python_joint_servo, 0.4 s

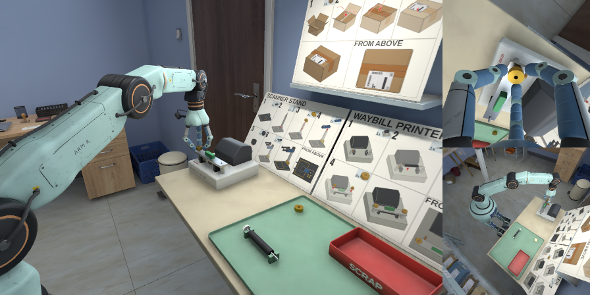R joints -26 53 35 -5 82 37, 597 288 108, 0 -1 -100, 98 -19 0, 31, tips 0 -23 146, 20 11 147, -20 12 146. Torso joints 191. Base. Camera 32 -499 488, 60 70 -37, 75 -67 -5
arm.servo_j([-0.449, 0.933, 0.616, -0.086, 1.431, 0.646])
arm.gripper.move(0.031)
arm.move_thumb(0.000, -0.023, 0.146)
arm.move_index(0.020, 0.011, 0.147)
arm.move_middle(-0.020, 0.012, 0.146)
torso.move(0.191)
base.move(0.000, 0.000, 0.000)

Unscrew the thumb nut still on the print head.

arm.servo_j([-0.449, 0.928, 0.627, -0.085, 1.422, 1.554])
